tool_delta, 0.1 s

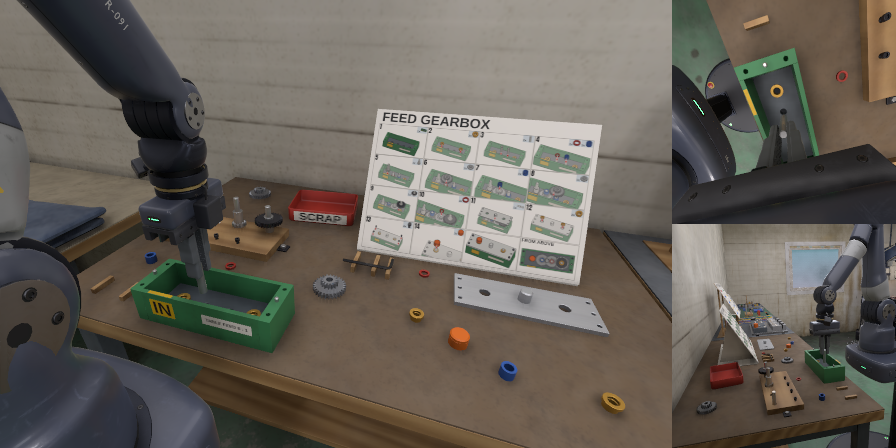R -196 300 411, 0 100 0, 27 0 96, 11. Base. Camera 394, 1 48 88, 100 -2 0

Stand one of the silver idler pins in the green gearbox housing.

R501500509500500500490 B500500500
